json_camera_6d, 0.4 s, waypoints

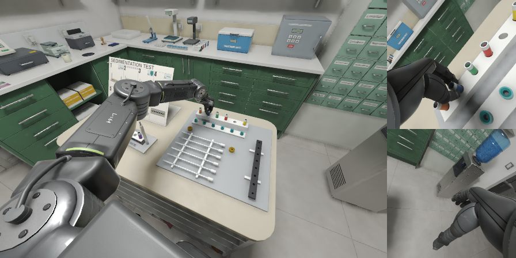R 474 150 245, 0 71 71, 85 -37 38, 81, tips 13 -10 103, 18 89 104, 3 90 105, -11 90 102, -24 88 86. L 82 -97 782, 1 71 70, -62 56 -56, 11, tips 12 -27 104, 20 -51 106, 5 -50 105, -9 -34 55, -18 -32 50. Base. Head 29 45. Camera 1396, 0 -71 -71
{"right": {"position": [0.474, 0.150, 0.245], "rotation": [-0.529, -0.601, 0.599, 0.848, -0.373, 0.375], "gripper": 0.081, "thumb": [0.013, -0.010, 0.103], "index": [0.018, 0.089, 0.104], "middle": [0.003, 0.090, 0.105], "ring": [-0.011, 0.090, 0.102], "little": [-0.024, 0.088, 0.086]}, "left": {"position": [0.082, -0.097, 0.782], "rotation": [0.786, 0.433, -0.441, -0.618, 0.557, -0.555], "gripper": 0.011, "thumb": [0.012, -0.027, 0.104], "index": [0.020, -0.051, 0.106], "middle": [0.005, -0.050, 0.105], "ring": [-0.009, -0.034, 0.055], "little": [-0.018, -0.032, 0.050]}, "base": [0.000, 0.000, 0.000], "head": [0.511, 0.780]}

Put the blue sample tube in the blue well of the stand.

{"right": {"position": [0.474, 0.151, 0.245], "rotation": [-0.529, -0.601, 0.599, 0.848, -0.373, 0.375], "gripper": 0.081, "thumb": [0.013, -0.010, 0.103], "index": [0.018, 0.089, 0.104], "middle": [0.003, 0.090, 0.105], "ring": [-0.011, 0.090, 0.102], "little": [-0.024, 0.088, 0.086]}, "left": {"position": [0.081, -0.122, 0.757], "rotation": [0.789, 0.432, -0.437, -0.614, 0.561, -0.555], "gripper": 0.000, "thumb": [0.013, -0.031, 0.103], "index": [0.019, -0.047, 0.104], "middle": [0.005, -0.049, 0.104], "ring": [-0.009, -0.034, 0.051], "little": [-0.017, -0.033, 0.047]}, "base": [0.000, 0.000, 0.000], "head": [0.510, 0.780]}
